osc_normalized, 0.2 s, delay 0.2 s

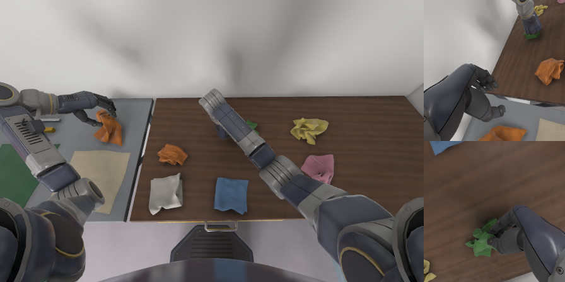R 538 -112 866, 36 -77 -53, -22 48 -85, 0, tips 14 39 125, 21 54 127, 4 54 126, -13 47 121, -28 49 109. L 495 372 1002, 15 -19 -97, -61 75 -25, 40, tips 15 -19 125, 21 -74 126, 4 -75 125, -12 -75 122, -28 -77 109. Base. Head 0 57. Camera 104 2 1471, 54 0 -84, 0 -100 0

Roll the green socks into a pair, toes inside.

[0.009, -0.016, -0.017, 0.153, 0.077, 0.001, 1.00, 0.000, 0.000, 0.000, 0.000, 0.000, 0.000, 0.000, 0.000, 0.000, 0.000, 0.000, 0.000, 0.000, 0.000, 0.000, 0.000, 0.000, 0.000, 0.000, 0.000, 0.000, 0.18, 0.000, 0.000, 0.000, 0.000, 0.000, 0.000, 0.000, 0.000, 0.000, 0.000, 0.000, 0.000, 0.000, 0.000, 0.000, 0.000, 0.000, 0.000, 0.000, 0.000]
